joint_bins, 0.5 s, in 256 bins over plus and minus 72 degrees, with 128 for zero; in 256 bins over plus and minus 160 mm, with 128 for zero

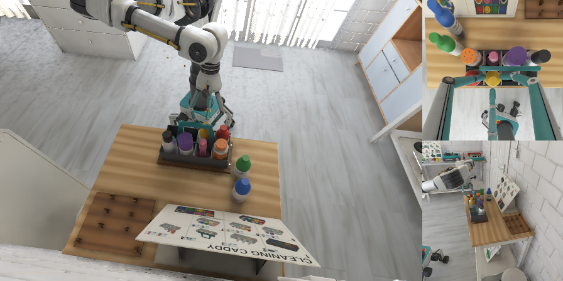R joints 39 119 -35 114 -81 79 17, 350 -546 179, 8 -21 -97, -98 14 -11, 36, tips 0 -24 199, 21 12 199, -21 12 199. Torso joints 276. Base. Camera 575 -955 782, -24 48 -84, 87 48 3

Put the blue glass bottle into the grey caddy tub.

90 120 170 102 128 137 123 61 128 127 128 129 129 128 127 129 128 128 128 128 128
